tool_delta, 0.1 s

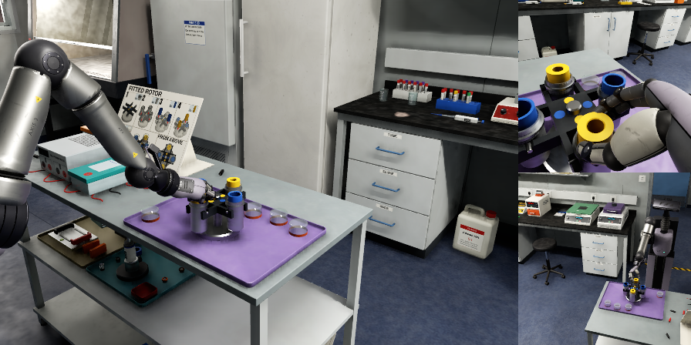R -155 493 1049, 3 72 70, 100 -1 -4, 31, tips 13 18 104, 20 61 105, 6 61 105, -9 37 47. Base. Camera 627, 0 38 93, 100 0 0

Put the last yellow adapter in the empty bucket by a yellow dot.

R499500501500500500487t500501500i499500500m500500500r500500500 B500500500
